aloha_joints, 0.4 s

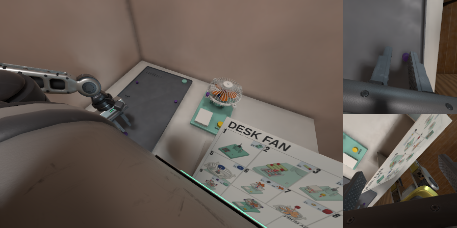R joints 157 56 -121 107 -49 107 -97, 325 -270 456, 0 0 -100, -58 -82 0, 110. L joints 75 108 -115 133 88 -52 -79, 183 326 66, -3 -36 -93, -99 11 -1, 25. Torso joints 432. Base. Head 32 57. Camera 99 37 512, 46 29 -84, 53 -85 0
[1.305, 1.890, -2.009, 2.325, 1.540, -0.905, -1.385, 0.22, 2.745, 0.979, -2.108, 1.869, -0.856, 1.862, -1.701, 1.00, 0.432, 0.000, 0.000, 0.000, 0.560, 0.997]

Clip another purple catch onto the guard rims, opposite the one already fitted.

[1.284, 1.919, -2.032, 2.287, 1.578, -0.895, -1.529, 0.22, 2.746, 0.978, -2.107, 1.868, -0.856, 1.863, -1.701, 1.00, 0.432, 0.000, 0.000, 0.000, 0.560, 0.997]
